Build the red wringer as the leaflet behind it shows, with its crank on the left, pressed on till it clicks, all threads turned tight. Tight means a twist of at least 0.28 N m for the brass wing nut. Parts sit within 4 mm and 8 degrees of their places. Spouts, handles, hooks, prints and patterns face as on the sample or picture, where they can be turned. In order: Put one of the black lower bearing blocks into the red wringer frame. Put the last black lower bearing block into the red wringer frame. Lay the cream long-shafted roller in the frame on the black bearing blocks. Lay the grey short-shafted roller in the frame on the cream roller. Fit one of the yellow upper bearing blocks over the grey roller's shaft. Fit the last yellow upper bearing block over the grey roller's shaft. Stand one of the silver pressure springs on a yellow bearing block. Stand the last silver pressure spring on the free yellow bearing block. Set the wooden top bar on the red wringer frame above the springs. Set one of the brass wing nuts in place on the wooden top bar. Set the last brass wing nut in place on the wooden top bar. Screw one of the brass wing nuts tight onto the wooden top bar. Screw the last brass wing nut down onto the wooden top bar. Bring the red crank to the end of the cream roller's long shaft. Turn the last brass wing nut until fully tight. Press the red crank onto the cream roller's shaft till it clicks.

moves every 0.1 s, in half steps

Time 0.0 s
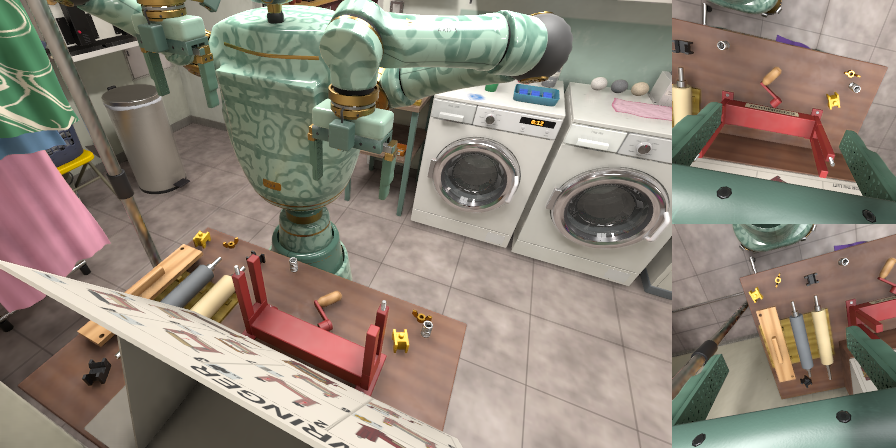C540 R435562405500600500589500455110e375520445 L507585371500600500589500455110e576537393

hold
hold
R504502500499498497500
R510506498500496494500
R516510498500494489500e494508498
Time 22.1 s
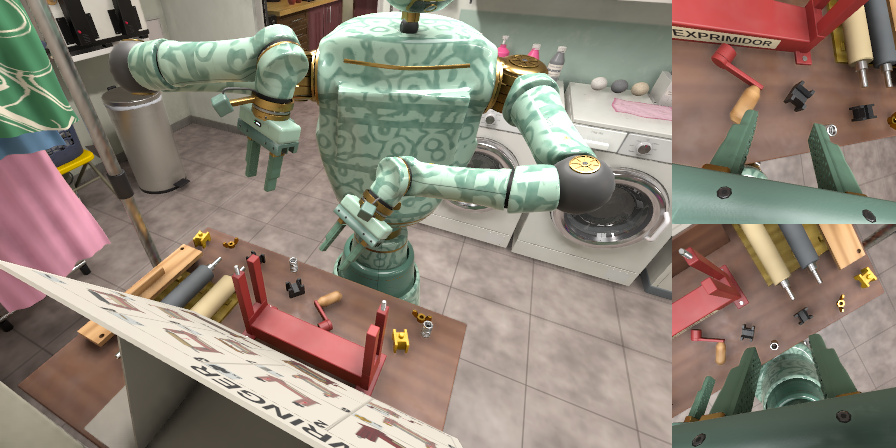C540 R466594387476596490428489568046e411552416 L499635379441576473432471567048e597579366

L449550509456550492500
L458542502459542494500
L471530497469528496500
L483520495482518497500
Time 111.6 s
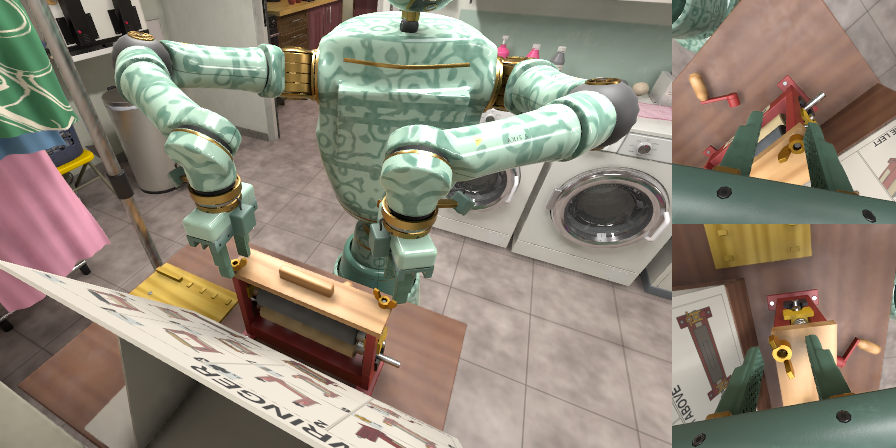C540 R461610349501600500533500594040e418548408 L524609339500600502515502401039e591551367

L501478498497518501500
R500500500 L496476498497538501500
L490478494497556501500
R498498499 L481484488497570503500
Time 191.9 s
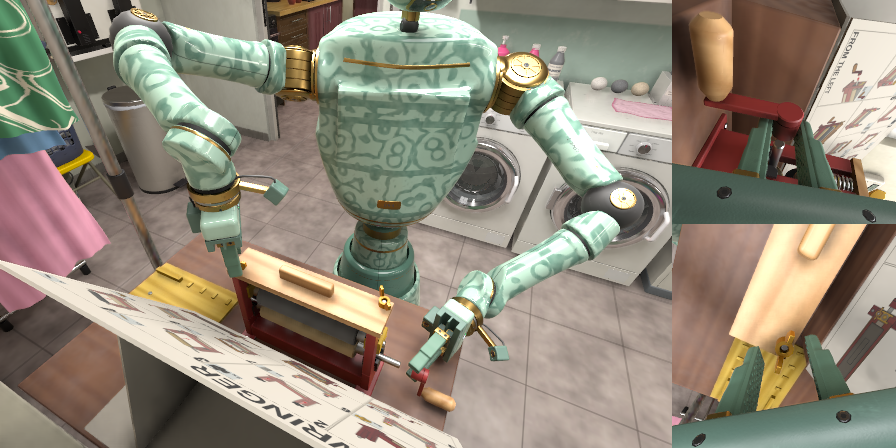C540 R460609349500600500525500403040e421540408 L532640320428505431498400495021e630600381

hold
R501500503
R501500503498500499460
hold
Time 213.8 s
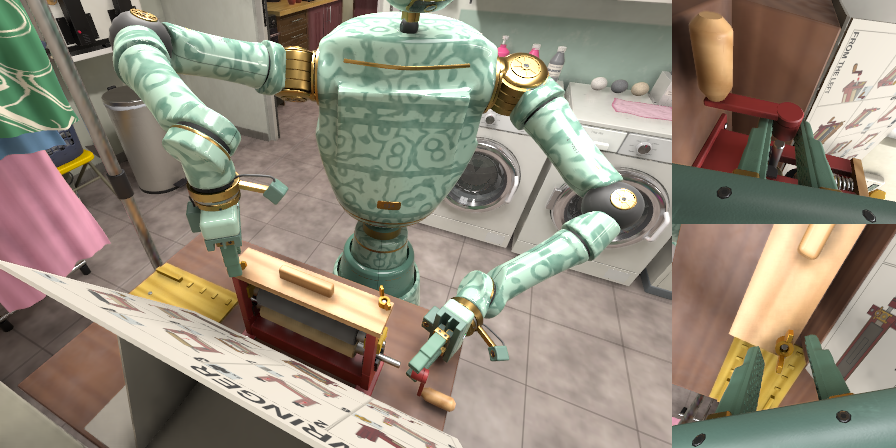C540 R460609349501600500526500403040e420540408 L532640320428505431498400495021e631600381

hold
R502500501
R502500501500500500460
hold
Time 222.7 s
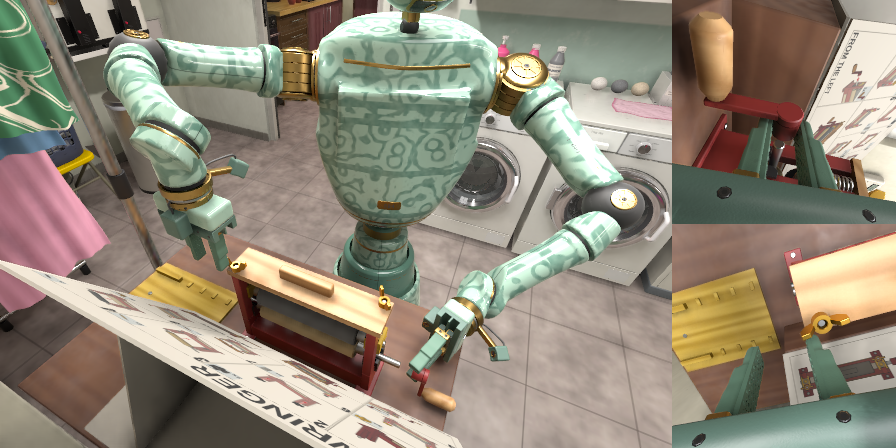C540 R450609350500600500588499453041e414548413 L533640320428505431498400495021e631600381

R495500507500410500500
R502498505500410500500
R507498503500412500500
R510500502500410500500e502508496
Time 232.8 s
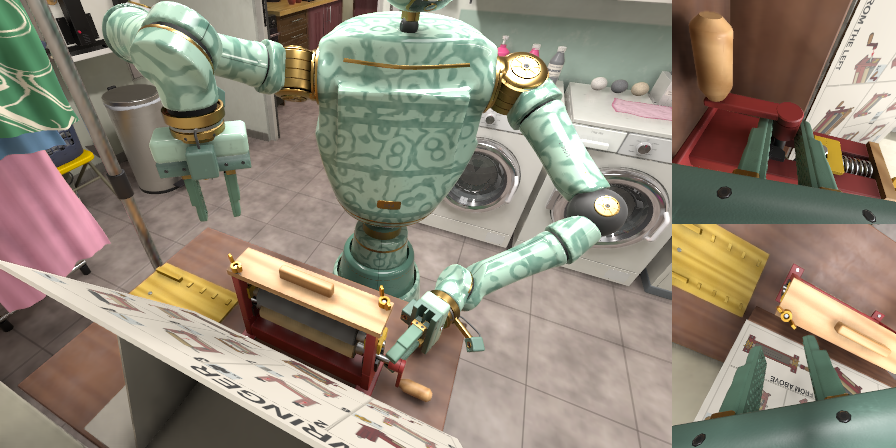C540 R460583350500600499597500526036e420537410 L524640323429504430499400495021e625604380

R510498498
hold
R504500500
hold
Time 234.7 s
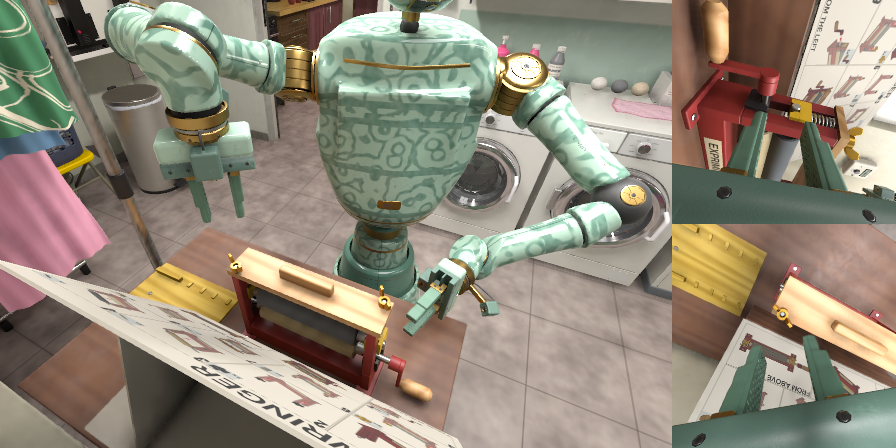C540 R461583349500600500597500526036e421537409 L534631339430505429498400495032e639600386

L512444550e530480510
L506458533e517486505
L503472519e509490504
L501486509
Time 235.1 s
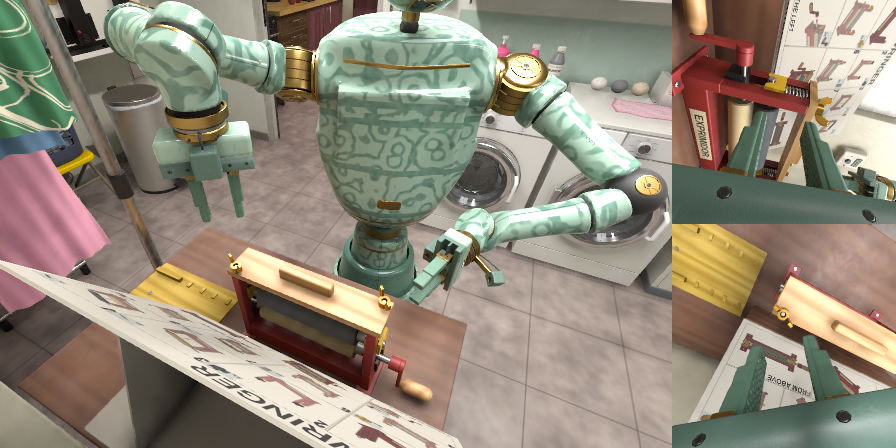C540 R461583349500600500597500526036e421537409 L536623347430505429498400495032e643596388

hold
hold
hold
hold
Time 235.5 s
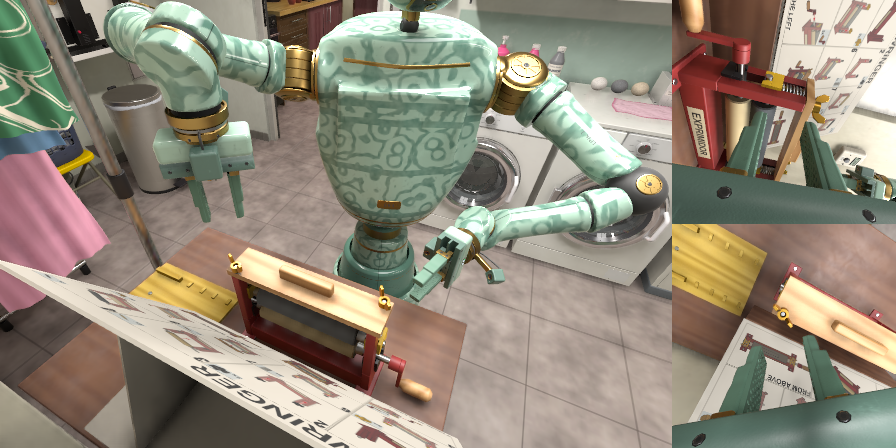C540 R461583349500600500597500526036e421537409 L536622347430504429499400495032e644596388

hold
R499498502
hold
R499500502
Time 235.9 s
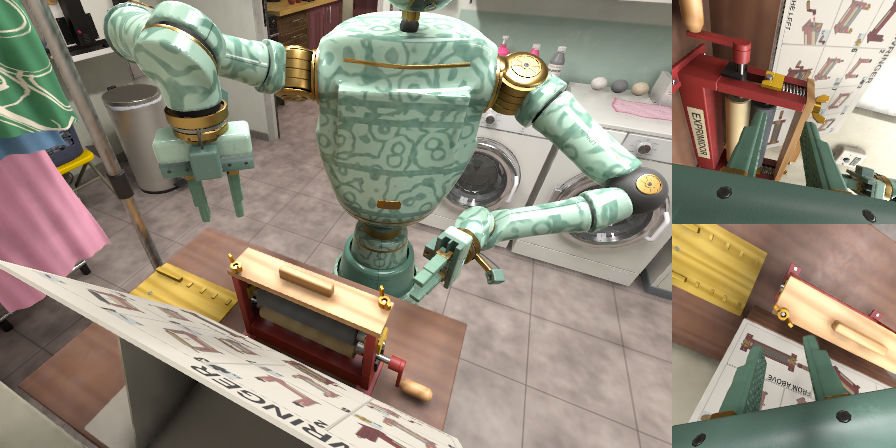C540 R461583349500600499597500526036e421537409 L536622347430504429499400495032e644596388

R499500502
hold
hold
hold
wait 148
done
